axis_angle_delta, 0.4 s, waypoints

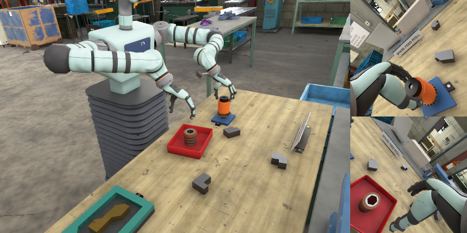R 525 -247 171, -1 0 -100, 99 10 -1, 74, tips 13 -4 105, 18 83 106, 3 82 106. L 553 51 111, -1 -1 -100, -97 -23 1, 47, tips 13 -9 104, 18 -69 105, 3 -69 105. Base. Camera 975 -897 594, -52 70 -48, 82 56 -6

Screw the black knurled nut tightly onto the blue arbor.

right position: 0.0 0.0 0.0; rotation: 0.96 -0.26 -0.12 0.3; gripper: 7.4; thumb: 0.0 0.0 0.0; index: 0.0 0.0 0.0; middle: 0.0 0.0 0.0
left position: -0.1 -0.3 0.0; rotation: 0.03 0.01 1.00 39.0; gripper: 4.8; thumb: 0.0 0.0 0.0; index: 0.0 0.0 0.0; middle: 0.0 0.0 0.0
base: 0.0 0.0 0.0
